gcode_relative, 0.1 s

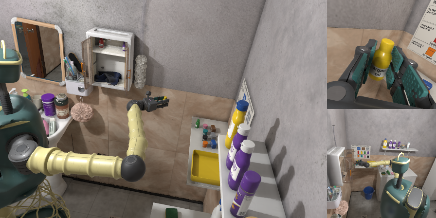R 900 -167 1238, 99 2 -11, 2 -100 0, 28. Base. Camera 14 -1268 2110, 52 65 -55, 82 -57 11

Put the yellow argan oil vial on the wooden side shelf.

G91 G1 X15.9 Y-11.2 Z-12.3 A-0.1 B0.1 C-2.3 S22.3
